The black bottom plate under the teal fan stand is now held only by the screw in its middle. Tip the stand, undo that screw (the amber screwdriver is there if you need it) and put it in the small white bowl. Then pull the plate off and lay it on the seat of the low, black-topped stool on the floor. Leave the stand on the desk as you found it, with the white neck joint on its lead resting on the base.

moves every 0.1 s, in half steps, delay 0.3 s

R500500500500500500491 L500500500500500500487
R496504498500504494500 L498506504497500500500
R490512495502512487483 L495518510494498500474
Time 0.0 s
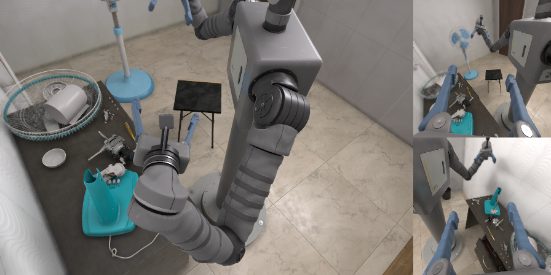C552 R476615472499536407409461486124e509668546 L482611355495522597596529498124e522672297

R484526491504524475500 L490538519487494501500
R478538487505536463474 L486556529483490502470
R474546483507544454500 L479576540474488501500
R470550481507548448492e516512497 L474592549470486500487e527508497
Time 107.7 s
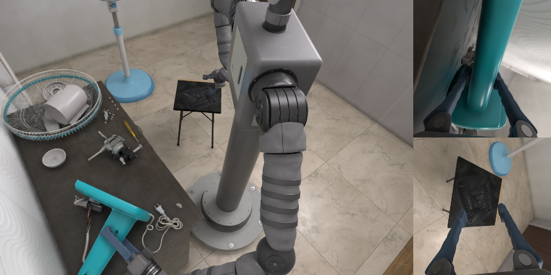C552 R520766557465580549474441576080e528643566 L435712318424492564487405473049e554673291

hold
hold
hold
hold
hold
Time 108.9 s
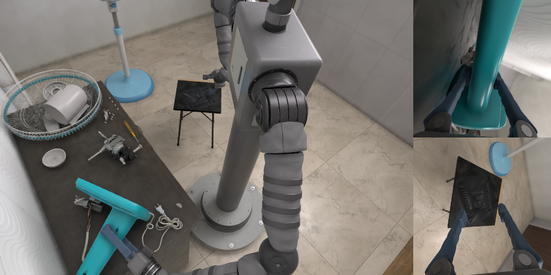C552 R520766557465580549474441576080e528643566 L435711319423494564489403478049e555672290

L516458534463502522500
L516460536462502520500
L515460538463504519500
L509462537464508516500
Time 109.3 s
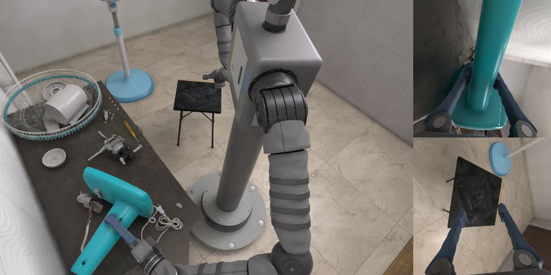C552 R520766557465580549474441576080e528643566 L438704324424502565499400502049e562667287

L497462532465516509500
L486464526467522502500
L475464520468526497500
L469466514469528493500
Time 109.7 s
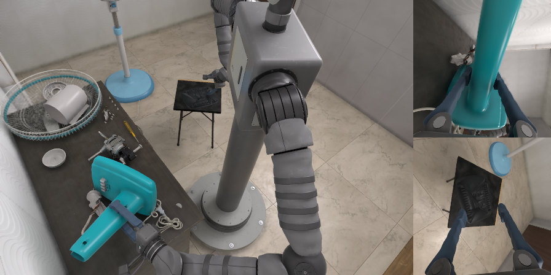C552 R520766557465580549474441576080e528643566 L440698330425510565510404526049e566661283

L467466511469528490500
L467466508469528490500
L468466509469528490500
L467466511469528493500
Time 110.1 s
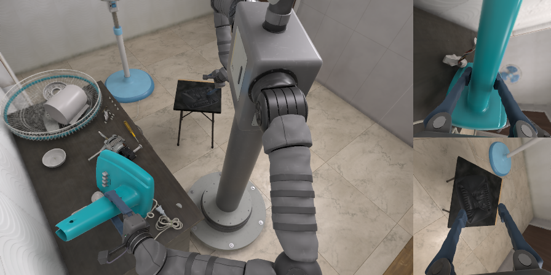C552 R520766557465580549474441576080e528643566 L435692334437527573513411544049e556648276

L468468512469528495500
L469470514469530498500
L476474516469528501500
L480478520470528502500
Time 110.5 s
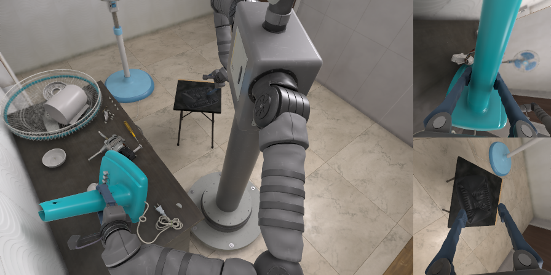C552 R520766557465580549474441576080e528643566 L430687336453546575517421559049e543640273

L485482522470528505500
L485486522468530507500
L487486522470530508500
L489486523470528508500
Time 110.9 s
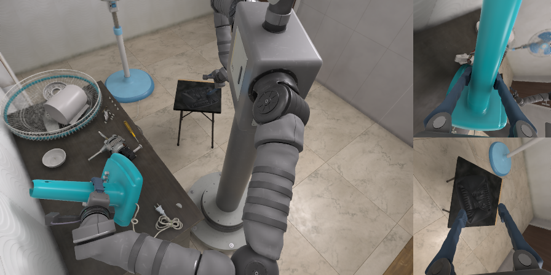C552 R520766557465580549474441576080e528643566 L426684338465560572527433569049e531640275

L490486522470528508500
L490488522470528511500
L495490521472530514500
L502494520472530517500
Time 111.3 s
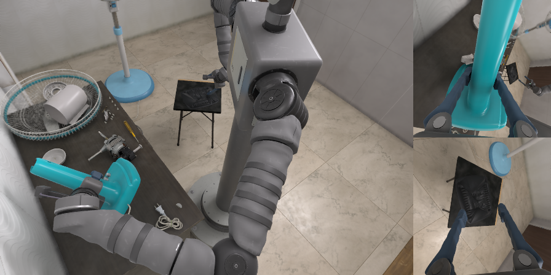C552 R520766557465580549474441576080e528643566 L423681343476574563545451575049e520638278

L509498516476528521500
L515500516477528523500
L518502514480528523500
L518502514480528523500
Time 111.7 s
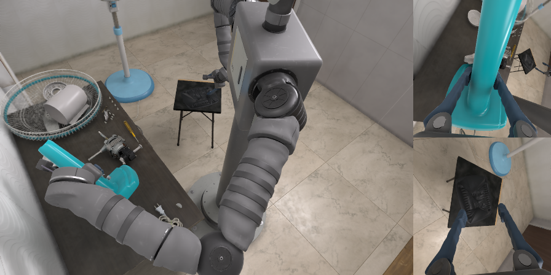C552 R520766557465580549474441576080e528643566 L423681347479583552562471572049e513636281

L519504512483530526500
L519506507487530528500
L520512498501528526500
L516516491516524524500
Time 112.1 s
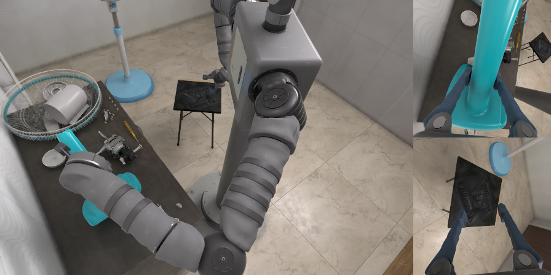C552 R520766557465580549474441576080e528643566 L425681349474586544577491563049e514634280

L512520481529520520500
L510524478534518518500
L503526476536520513500
L499530477536520511500
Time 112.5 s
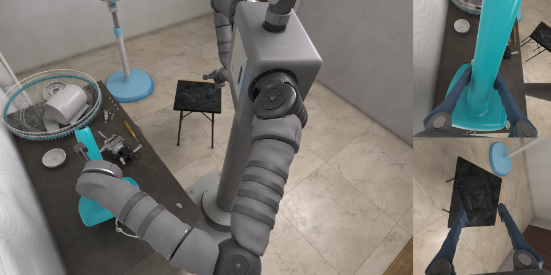C552 R520766557465580549474441576080e528643566 L429684349469580551587503549049e521635277

L496532480536522511500
L495536483535524509500
L494536481535524509500
L495536483532524509500
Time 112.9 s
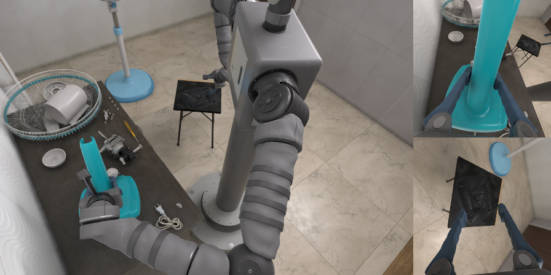C552 R520766557465580549474441576080e528643566 L429690345471563572593500538049e528639276

L495534486529520509500
L498534489525516507500
L499532493521512505500
L500532494517510504500
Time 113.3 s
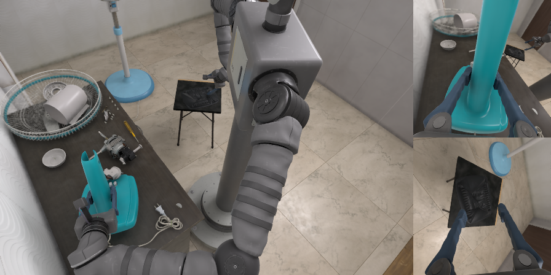C552 R520766557465580549474441576080e528643566 L428696342480545587597499523049e524648281

L500530497513506502500
L499528499511504501500
L500518500
L500508500
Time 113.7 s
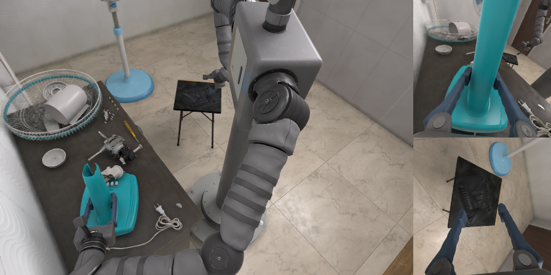C552 R520766557465580549474441576080e528643566 L428702341486531594599500515049e517655287

hold
L501502499499500501500
hold
hold
L500502500499502501536
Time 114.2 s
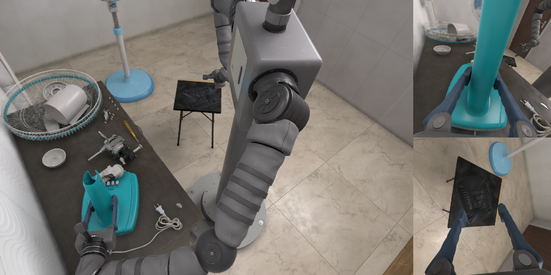C552 R520766557465580549474441576080e528643566 L428705341487527595599499514049e514658290

hold
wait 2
L500500500501500501500
hold
hold
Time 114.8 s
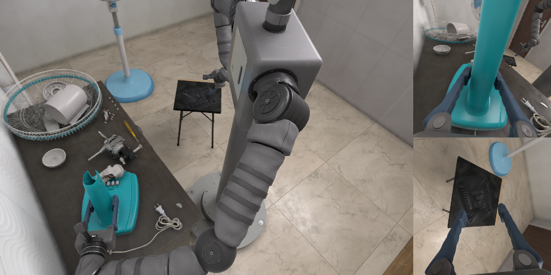C552 R520766557465580549474441576080e528643566 L428705340487528595599499514067e514658290

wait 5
L500498497
L502494490497498500500
L503488479496494498500
L505482463493488498500
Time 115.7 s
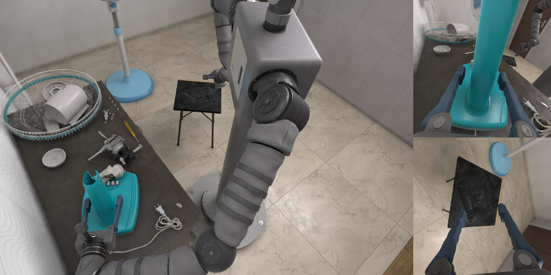C552 R520766557465580549474441576080e528643566 L428705340487527595599500514085e514658290

L506476452492484497500
L513474446490484498500
L523472442490484498500
L539470439490484498500
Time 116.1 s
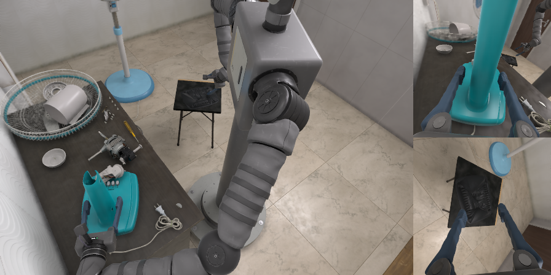C552 R520766557465580549474441576080e528643566 L429703337484529594599500517085e517656288

L555470438492484497500
L560472441493484498500
L557476450493486498500
L546480462494490500500
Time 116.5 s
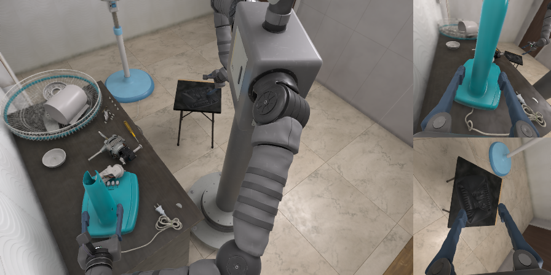C552 R520766557465580549474441576080e528643566 L432698327475535590596500527085e527650280

L533486474496494498500
L516492485
hold
hold
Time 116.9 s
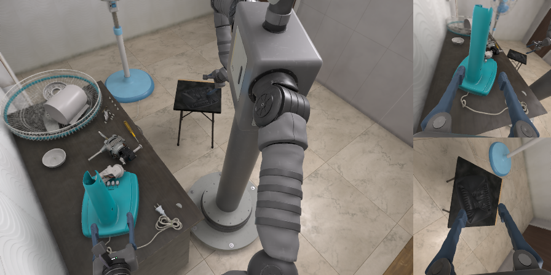C552 R520766557465580549474441576080e528643566 L442694318467540586593500536085e541639273

hold
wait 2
L500502500
hold
hold
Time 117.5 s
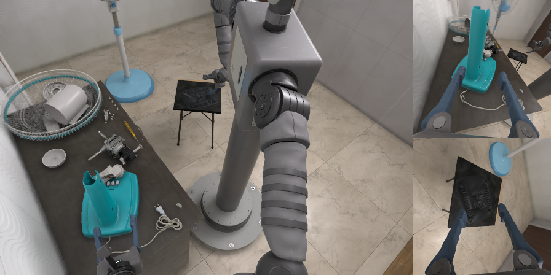C552 R520766557465580549474441576080e528643566 L445693316467541585593500537085e543636272

hold
hold
hold
hold
hold
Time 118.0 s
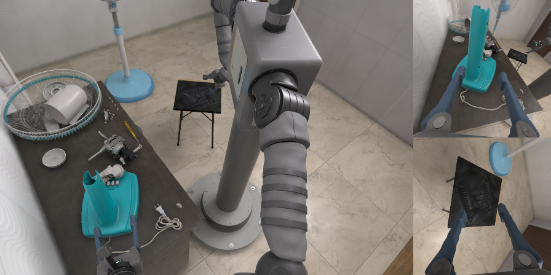C552 R520766557465580549474441576080e528643566 L445693316467541585593500537085e543636272

hold
hold
hold
hold
